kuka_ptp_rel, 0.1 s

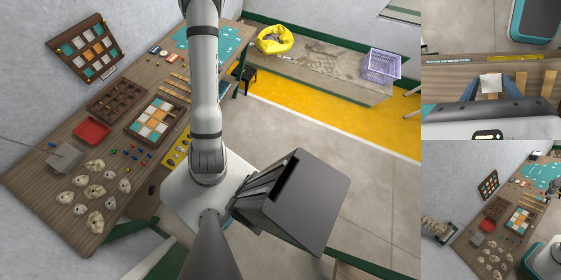R joints 49 36 108 0 36 -61, 399 -387 845, 0 0 -100, -21 98 0, 56. Torso joints 477. Base. Camera -38 103 1486, 26 -32 -91, -77 -63 0

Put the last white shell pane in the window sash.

PTP_REL {A1 0.00, A2 0.07, A3 0.00, A4 0.00, A5 -0.06, A6 0.00}
